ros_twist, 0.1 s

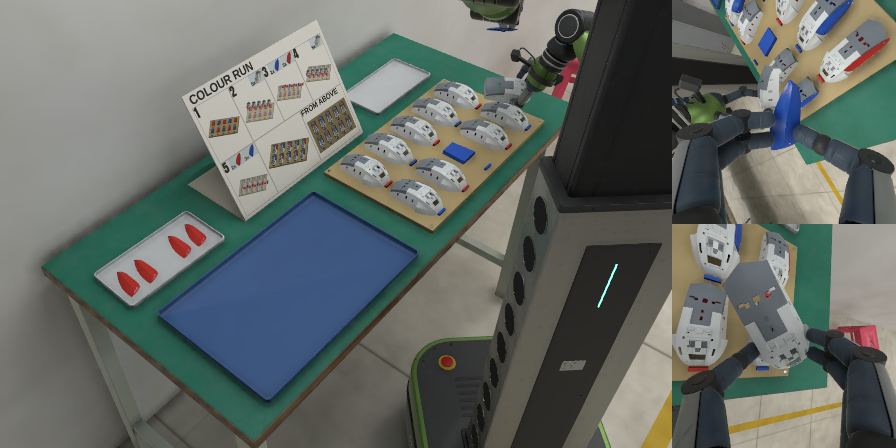R 491 -27 116, 61 14 -78, 73 -46 50, 50, tips 0 -35 145, 12 32 146, -12 32 147. L 617 -4 204, -62 9 -78, 79 1 -62, 17, tips 0 18 129, 12 -17 131, -12 -17 130. Base. Camera -892 500 1050, 71 -4 -70, -5 -100 0

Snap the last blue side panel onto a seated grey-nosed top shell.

right_twist: {linear: {x: -0.063, y: 0.058, z: -0.015}, angular: {x: 0.01, y: 0.26, z: -0.27}}
right_gripper: {position: 0.035}
right_thumb: {thumb_x: 0.000, thumb_y: 0.000, thumb_z: 0.000}
right_index: {index_x: 0.000, index_y: 0.000, index_z: 0.000}
right_middle: {middle_x: 0.000, middle_y: 0.000, middle_z: 0.000}
left_twist: {linear: {x: 0.043, y: -0.002, z: 0.029}, angular: {x: 0.00, y: 0.00, z: 0.00}}
left_gripper: {position: 0.015}
left_thumb: {thumb_x: 0.000, thumb_y: 0.000, thumb_z: 0.000}
left_index: {index_x: 0.000, index_y: 0.000, index_z: 0.000}
left_middle: {middle_x: 0.000, middle_y: 0.000, middle_z: 0.000}
cmd_vel: {linear: {x: 0.000, y: 0.000}, angular: {z: 0.00}}
